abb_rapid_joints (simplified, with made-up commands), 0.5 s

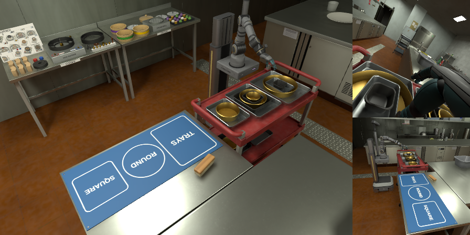R joints 17 0 -14 106 52 33 -46, 517 -159 1028, 36 20 -91, 91 -28 30, 81, tips 13 -10 103, 18 89 104, 3 90 105. Torso joints 436. Base. Camera 1455 -1643 1990, -63 42 -66, 58 81 -5
MoveAbsJ [17.1,0.0,-14.4,106.1,52.4,32.9,-46.0], v10, fine, tool0;
g_MoveTo 80.6;
Set_thumb [12.6,-10.3,103.3];
Set_index [17.8,89.0,104.3];
Set_middle [3.4,89.6,105.3];
Set_torso [435.6];
Set_base [0.0,0.0,0.0];

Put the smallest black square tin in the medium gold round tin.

MoveAbsJ [14.7,6.7,-12.9,101.0,42.8,33.8,-43.9], v60, fine, tool0;
g_MoveTo 57.7;
Set_thumb [12.8,6.1,104.3];
Set_index [17.7,72.4,105.4];
Set_middle [3.4,72.8,105.3];
